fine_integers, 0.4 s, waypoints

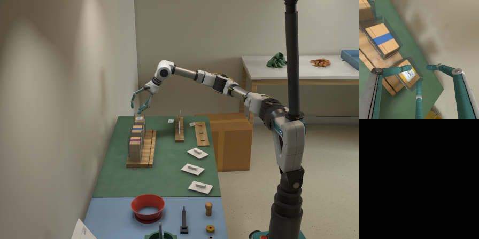R 746 -573 194, 55 -10 -83, 25 -93 28, 46, tips 0 -30 199, 25 14 199, -25 15 199. Base. Camera 808 1618 1156, -13 -89 -43, -99 14 0
74555,-57272,19382,27813,4830,8156,4595,0,-2981,19923,2515,1447,19941,-2545,1452,19916,0,0,0

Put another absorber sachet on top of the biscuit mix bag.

63885,-67152,16604,28829,4388,6337,5627,0,-3481,19923,3015,1747,19941,-2945,1751,19916,0,-1,2
